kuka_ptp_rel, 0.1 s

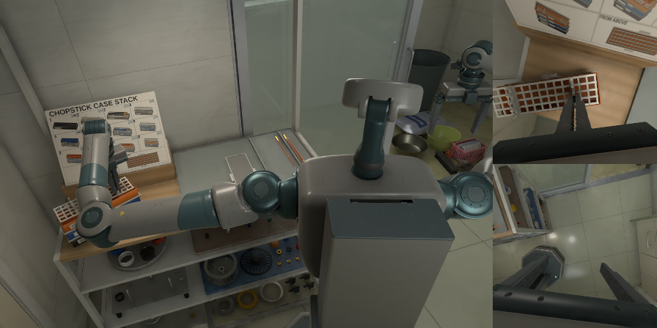R joints 133 65 -112 117 -67 97 -130, 469 -377 278, 0 0 -100, 0 -100 0, 128. L joints 123 105 -104 91 -103 104 28, 323 799 138, 5 9 -99, 70 -71 -3, 5. Torso joints 652. Base. Camera -570 186 951, 78 11 -61, 8 -99 -7

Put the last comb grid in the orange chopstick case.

L: PTP_REL {A1 -0.08, A2 0.08, A3 0.02, A4 0.14, A5 0.01, A6 -0.04, A7 0.08}
L: GRIP(0.0)
